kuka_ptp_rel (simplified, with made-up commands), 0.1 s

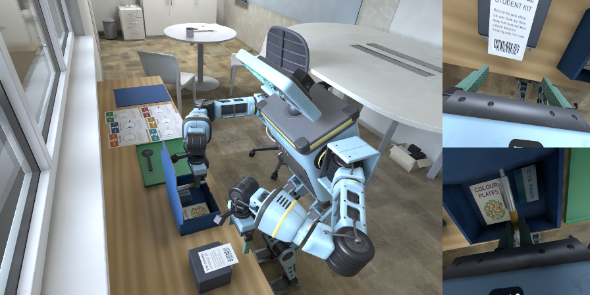R joints 118 13 -81 86 87 -99 72, 526 -19 115, 0 0 -100, 0 -100 0, 13. L joints 117 56 -80 115 91 -97 59, 467 268 116, 0 0 -100, 0 -100 0, 110. Torso joints 359. Base. Camera 760 774 899, -31 -74 -59, -93 36 5

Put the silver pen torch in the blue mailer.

R: PTP_REL {A1 -1.15, A2 0.09, A3 -0.54, A4 0.11, A5 -1.02, A6 0.90, A7 -0.09}
R: GRIP(0.0)
L: PTP_REL {A1 0.01, A2 -0.07, A3 -0.01, A4 -0.05, A5 -0.01, A6 -0.02, A7 0.02}
